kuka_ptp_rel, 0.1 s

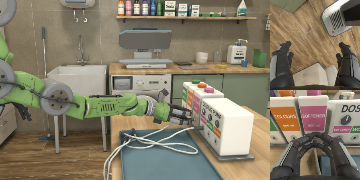R joints 50 -5 55 30 89 40 -12, 385 -770 61, 9 -97 -24, -100 -10 0, 0, tips 18 -3 146, 18 7 146, -18 11 146, -18 -13 146. L joints -40 -6 42 82 106 163 115, 385 -57 35, 0 0 -100, -86 51 0, 126, tips 18 74 147, 18 -74 147, -18 -74 147, -18 74 147. Torso joints 752. Base. Camera -481 -522 400, 97 -4 -26, -4 -100 1

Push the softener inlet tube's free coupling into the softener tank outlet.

R: PTP_REL {A1 -0.36, A2 0.92, A3 1.01, A4 -1.59, A5 1.85, A6 1.93, A7 -2.13}
R: SET_index({index_x 0.0, index_y -1.1, index_z -1.1})
R: SET_ring({ring_x 0.0, ring_y 1.1, ring_z -0.6})
